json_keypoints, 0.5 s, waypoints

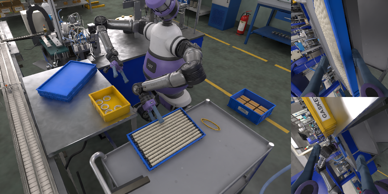R 433 48 982, 19 92 -33, -68 -12 -72, 100. L 426 439 917, -1 83 -56, 0 -56 -83, 65. Camera 885 1002 1699, -43 -64 -64, -83 56 0
{"right": {"points": [410.6, -62.9, 1021.7, 473.7, 55.4, 1025.1, 392.0, 40.8, 938.7]}, "left": {"points": [427.2, 340.0, 985.1, 426.2, 414.9, 882.1, 426.2, 463.1, 952.6]}}

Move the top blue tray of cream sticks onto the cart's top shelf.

{"right": {"points": [411.0, -62.8, 1021.8, 473.6, 55.8, 1025.3, 391.4, 41.3, 939.5]}, "left": {"points": [427.2, 384.1, 981.7, 426.2, 465.0, 883.4, 426.2, 508.8, 956.2]}}
